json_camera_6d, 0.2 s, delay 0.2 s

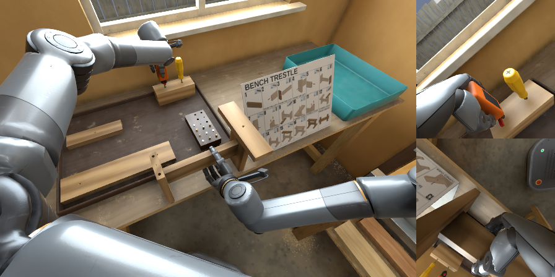R 16 65 641, -43 -72 54, 1 60 80, 63, tips 17 4 124, 27 84 125, 6 84 124, -16 85 121. L -207 -298 837, 0 60 80, 37 74 -56, 35, tips 17 -20 123, 26 -71 125, 6 -72 125, -14 -62 121. Base. Camera 1497, 0 -60 -80
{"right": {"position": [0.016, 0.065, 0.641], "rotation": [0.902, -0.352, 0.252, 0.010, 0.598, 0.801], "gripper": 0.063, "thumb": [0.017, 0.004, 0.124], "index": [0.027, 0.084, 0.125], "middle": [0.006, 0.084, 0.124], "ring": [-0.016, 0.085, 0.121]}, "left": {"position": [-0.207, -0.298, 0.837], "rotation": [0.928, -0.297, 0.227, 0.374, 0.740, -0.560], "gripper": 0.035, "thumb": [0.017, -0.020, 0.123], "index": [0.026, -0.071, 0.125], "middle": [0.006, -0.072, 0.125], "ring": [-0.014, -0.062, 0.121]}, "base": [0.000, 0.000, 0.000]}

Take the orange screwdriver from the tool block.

{"right": {"position": [0.017, 0.069, 0.644], "rotation": [0.903, -0.348, 0.254, 0.009, 0.605, 0.796], "gripper": 0.048, "thumb": [0.021, 0.056, 0.111], "index": [0.028, 0.061, 0.122], "middle": [0.003, 0.071, 0.121], "ring": [-0.020, 0.079, 0.121]}, "left": {"position": [-0.207, -0.331, 0.795], "rotation": [0.928, -0.295, 0.229, 0.374, 0.735, -0.566], "gripper": 0.020, "thumb": [0.021, -0.059, 0.108], "index": [0.023, -0.040, 0.112], "middle": [0.006, -0.052, 0.118], "ring": [-0.014, -0.062, 0.121]}, "base": [0.000, 0.000, 0.000]}
